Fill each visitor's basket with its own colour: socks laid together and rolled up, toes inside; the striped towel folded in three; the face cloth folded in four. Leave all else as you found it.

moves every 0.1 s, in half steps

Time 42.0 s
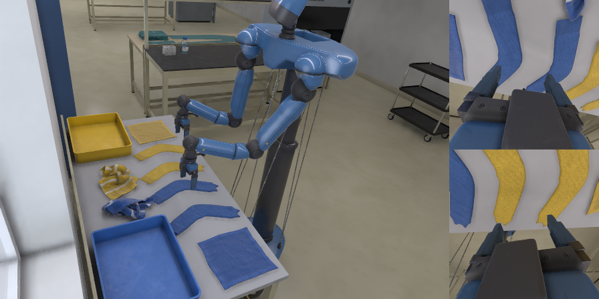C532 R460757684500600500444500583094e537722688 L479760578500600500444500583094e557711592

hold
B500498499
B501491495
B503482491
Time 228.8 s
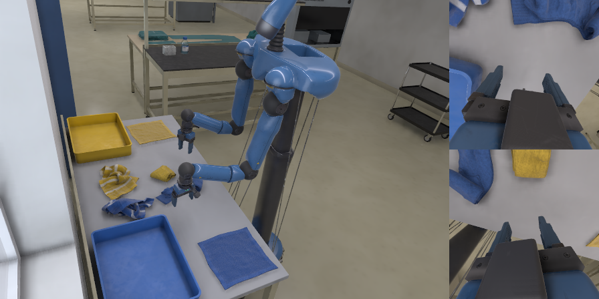C532 R468769665499600499416500555060e541735688 L474780564494598520582493557086e552733578

R493492520504508498500
hold
R500500500
hold
B500500499
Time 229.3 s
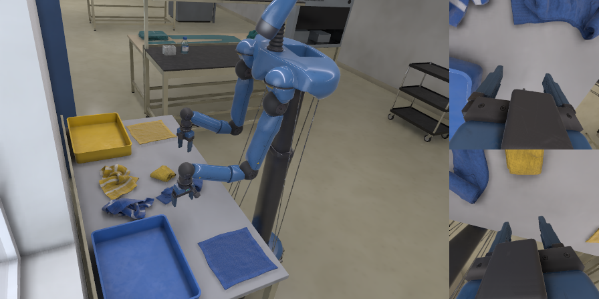C532 R467768666500600500418500557060e540735688 L474780564494598520582493557086e552733578

B499503491
B497508477
B495515462
B493520449
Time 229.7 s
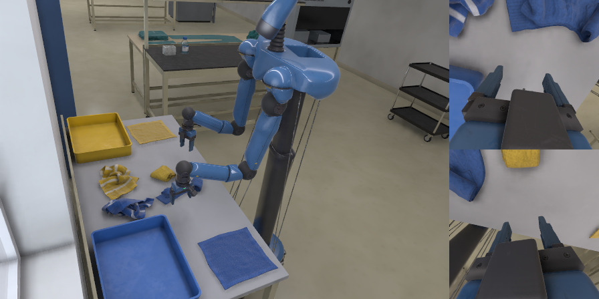C532 R470768671500600500421500562060e545735687 L471780569496598520585493552086e550733577

B492524439
B491526433
B491527431
B492526433
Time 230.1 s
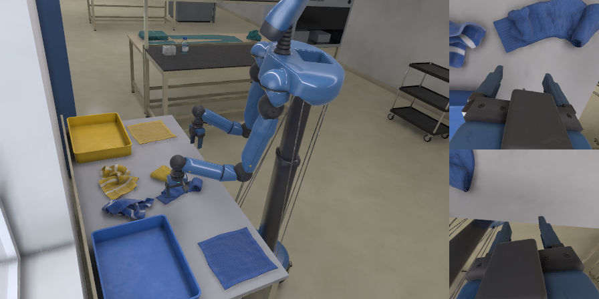C532 R485768680500600500435500576060e560735682 L465780580500598521594493534086e544733573

B493524438
B494520447
B495514460
B497509476
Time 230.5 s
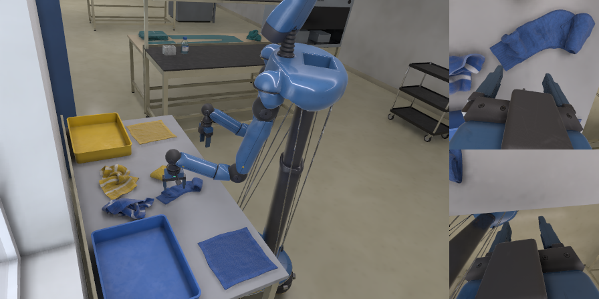C532 R497768686500600500448500586060e572735676 L461780590503598521598493518086e538733571

B499503491
hold
hold
hold
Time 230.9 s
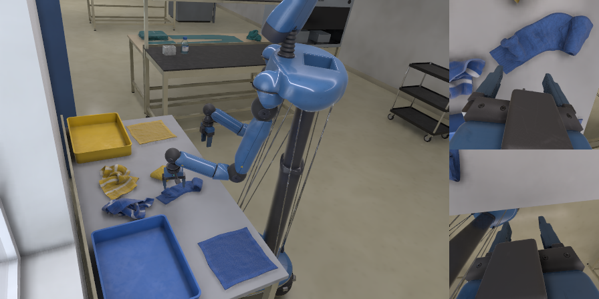C532 R498768687500600500450500586060e573735675 L461780592504598521598493516086e537733571

hold
hold
L517500517500500502500
L535500541500502504500
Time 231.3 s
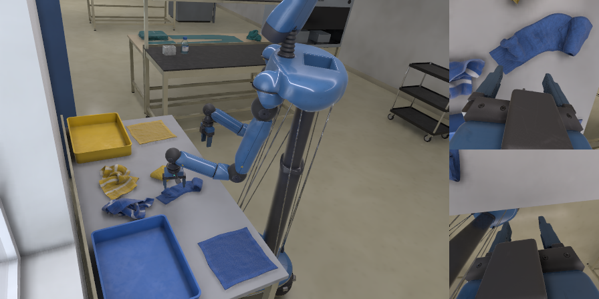C532 R498768687500600500450500586060e573735675 L462780593503598521598493517086e539734571

L554500562498504506500
L567502575497504508500
L567506573497504508500
L561508565499504508500
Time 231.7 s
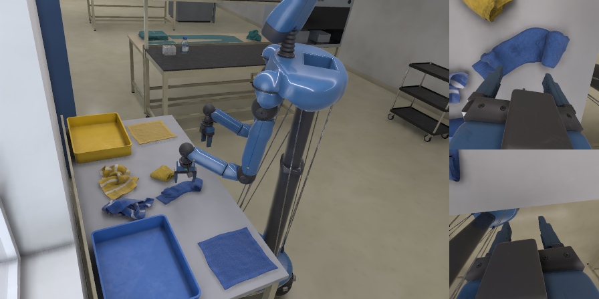C532 R498768687500600500450500586060e573735675 L473780606499598519599498514086e550735571

L554508556499504508500
L547510550500504506500
L537512541500506506500
L530512532499506508497
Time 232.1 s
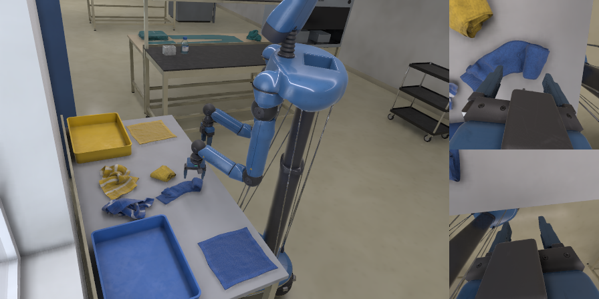C532 R498768687500600500450500586060e573735675 L485783619493598517599505510086e557735568

L524516522500504506500
L517520513500502506500
L514528505
L510536501500500502500
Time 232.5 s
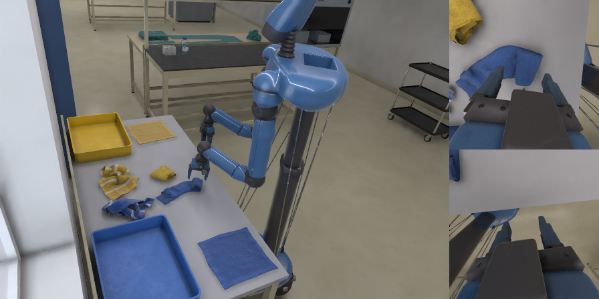C532 R498768687500600500450500586060e573735675 L490787623489598517599509508083e560735565

L506536498500500502500
L504534498
L502532500
L500530500
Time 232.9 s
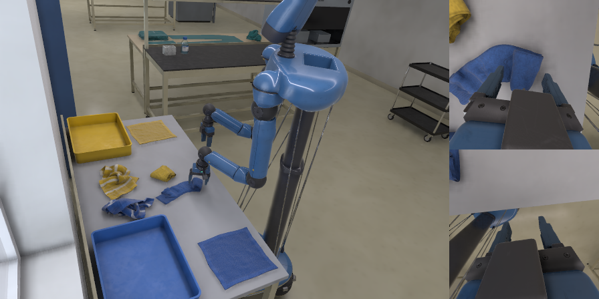C532 R498768687500600500450500586060e573735675 L490794622489598516599510508083e561735565

L500526500
L500522500
L500514500
L500508500500500502489
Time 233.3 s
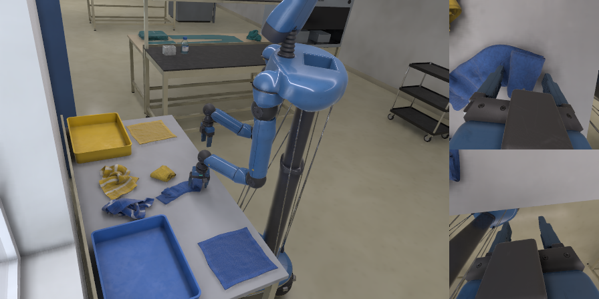C532 R498768687500600500450500586060e573735675 L490800623489598517599510508083e561735565

L496504500
L494502500500500502480
L492500499500500502500
L492500499500500504490
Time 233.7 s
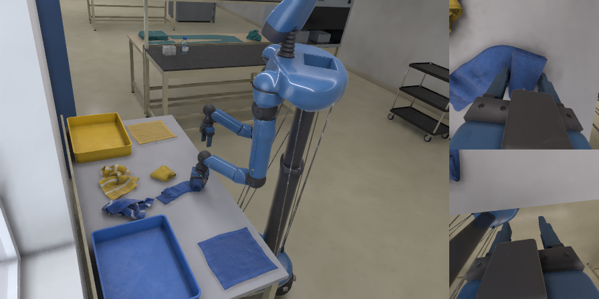C532 R498768687500600500450500586060e573735675 L489801622487598516599512508063e560735565

L492500499500500504500
L494500500500500504490
L492498499500500506490
L492498499499500508492
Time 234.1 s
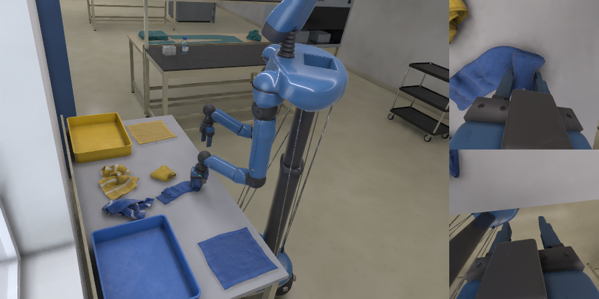C532 R498768687500600500450500586060e573735675 L487801622483597516598515508043e561735565

L494500500499500510500
L494500498499500512490
L492498497499500514500
L492498499499500516500
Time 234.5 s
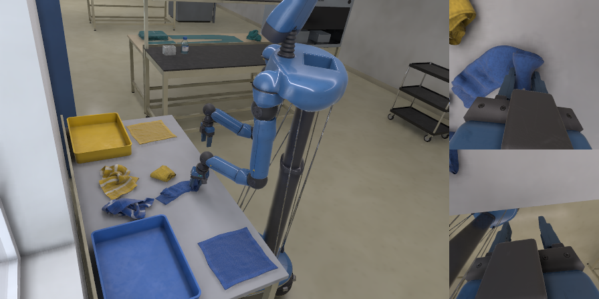C532 R498768687500600500450500586060e573735675 L486801622475596515597524508033e562735563

L494498502499500516490
L496498500499500512490
L498498500499500508490
L498500500500500506500
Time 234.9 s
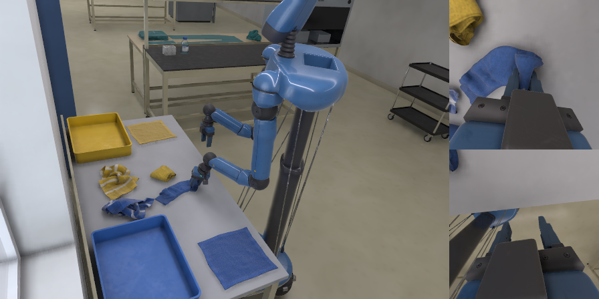C532 R498768687500600500450500586060e573735675 L485800622466593515594533508023e564734561

hold
hold
hold
hold
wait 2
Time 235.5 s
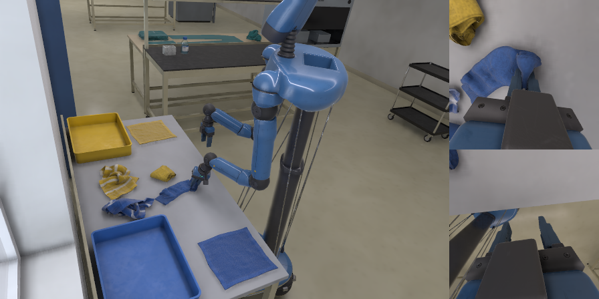C532 R498768687500600500450500586060e573735675 L485801622465593515594534508015e564734561

L500496500500500496497
L500492500501500490500
L502490500501498480500
L502488500502496474500
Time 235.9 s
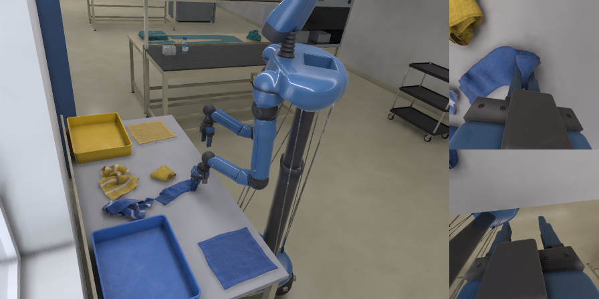C532 R498768687500600500450500586060e573735675 L485799622472595515596527509014e563735563

L502488500502496470500
L502490500504496468500
L500490502504496468500
L502490502502496468500
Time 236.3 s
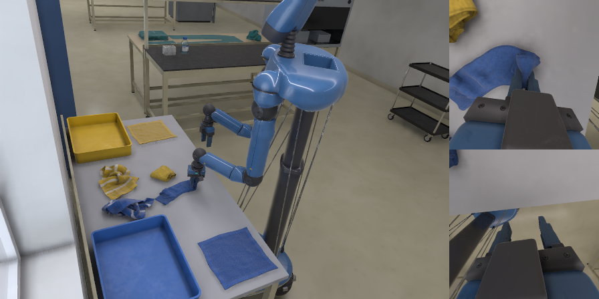C532 R498768687500600500450500586060e573735675 L485797622494598518599504512014e556735569

L502492500502494468500
L502494500504492468500
L500496500506492468500
L500496500506492470500
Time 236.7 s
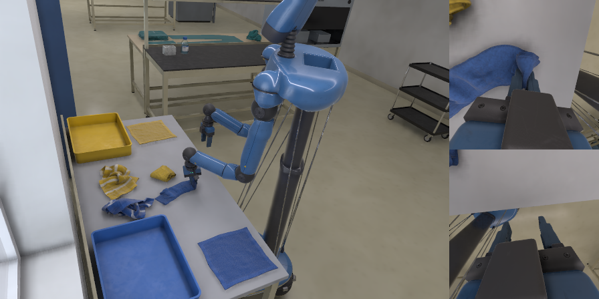C532 R498768687500600500450500586060e573735675 L485796622517596521596479517014e547735573

L500494500506492470500
L500494500506492470500
L500494500506492470500
L500494500506492470500
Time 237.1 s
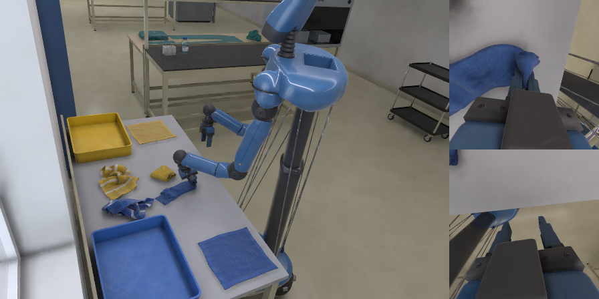C532 R498768687500600500450500586060e573735675 L485795622536589527588458521013e538733576

L498494500508492471500
L498494498508492471500
L498494498508492471500
L498494500508492471500
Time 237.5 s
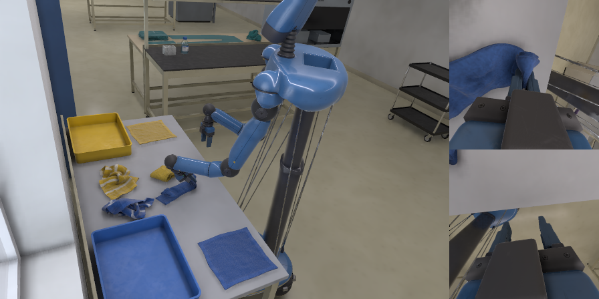C532 R498768687500600500450500586060e573735675 L485793622553577535575438523013e528730578

L498496500508490471500
L498496498510488473500
L498498498512488473500
L498500498510490473500
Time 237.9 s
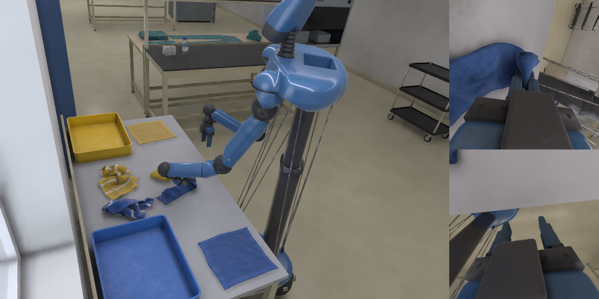C532 R498768687500600500450500586060e573735675 L485793622565560546557421522013e518727578

L496502500510490473500
L494502500510488475500
L490504497507490484500
L490508495503494492500
